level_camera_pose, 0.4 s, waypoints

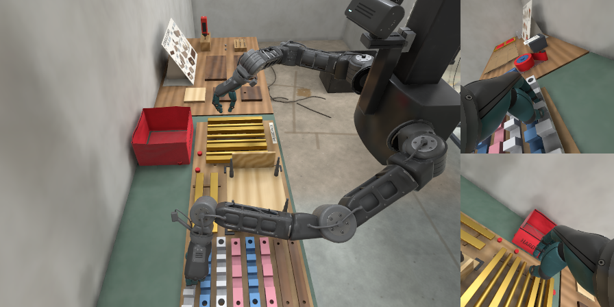R -30 679 943, -1 100 -1, -100 -1 -3, 22, tips 15 28 124, 21 65 125, 4 65 126, -12 66 122. L -130 844 329, -18 98 -1, -1 0 100, 3, tips 15 -35 124, 16 -61 125, 7 -44 65, -10 -41 57. Base. Camera 1698, -1 70 71, 100 1 0
R492670486499600499400499497022t500500500i500500500m500500500r500500500 L468711332482598499499500600003t500500500i500500500m500500500r500500500 B500500500

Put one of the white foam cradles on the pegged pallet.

Rt500499500i500501500 L472690341483598504522500597000t501490497i501509497m500499498r499499499
